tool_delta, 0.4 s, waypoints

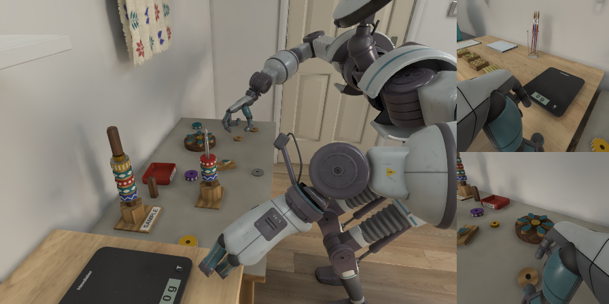R 32 569 1165, 2 89 -45, -100 0 -5, 34, tips 23 21 139, 23 96 140, 9 55 92. L -12 422 352, -35 87 35, 69 -1 72, 36, tips 23 -19 141, 23 -97 143, 8 -54 93. Camera 605, -1 50 86, 100 2 0

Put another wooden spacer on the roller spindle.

R497500533500500500501t500500501i500500501m500500500 L500500500500500500499t500500500i500499501m500499500
